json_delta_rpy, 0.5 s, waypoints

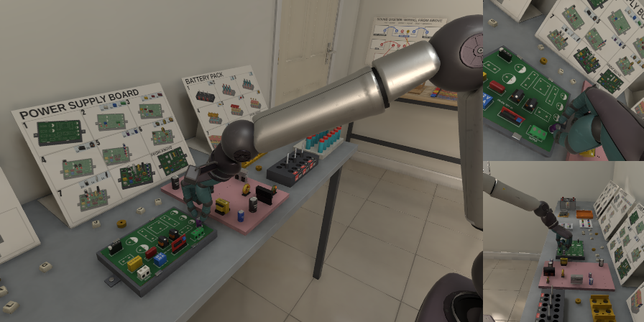R 608 163 837, -1 1 -100, 100 4 -1, 4, tips 15 33 124, 15 60 126, 6 43 73, -10 40 64, -21 39 59. Base. Camera 182 515 1251, 58 -68 -45, -76 -65 2

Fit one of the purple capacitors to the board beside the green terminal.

{"arm": {"position": {"x": -0.2, "y": -0.2, "z": 2.8}, "rotation": {"roll": 0.0, "pitch": 0.1, "yaw": 0.0}, "grip": 0.00, "thumb": {"thumb_x": 0.1, "thumb_y": 8.9, "thumb_z": 0.0}, "index": {"index_x": 1.6, "index_y": -9.5, "index_z": -0.4}, "middle": {"middle_x": -0.5, "middle_y": 0.8, "middle_z": 1.8}, "ring": {"ring_x": -0.1, "ring_y": 0.0, "ring_z": 1.8}, "little": {"little_x": 0.4, "little_y": 0.2, "little_z": 0.3}}, "base": {"forward": -0.1, "left": -0.1, "turn_left": 0.0}}
